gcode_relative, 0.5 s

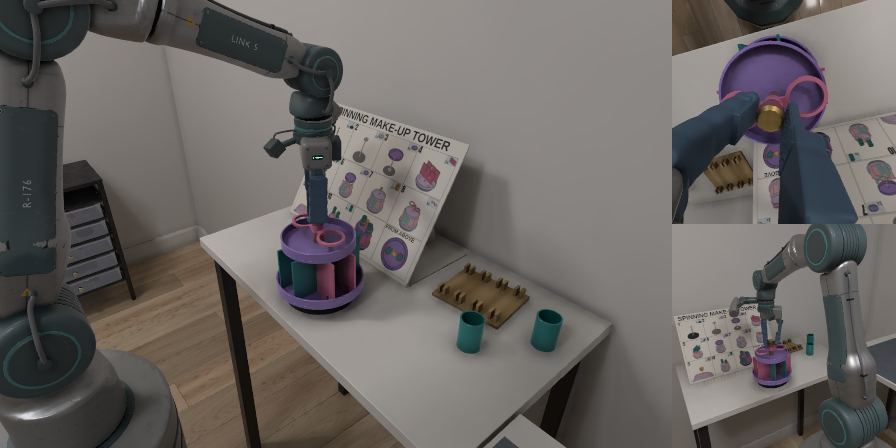R 494 25 976, -1 1 -100, 46 89 0, 27. Base. Camera 98 -617 1370, 49 72 -49, 82 -57 -2

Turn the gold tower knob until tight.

G91 G1 X6.8 Y-11.8 Z-0.1 A-0.2 B0.4 C-59.8 S0.5
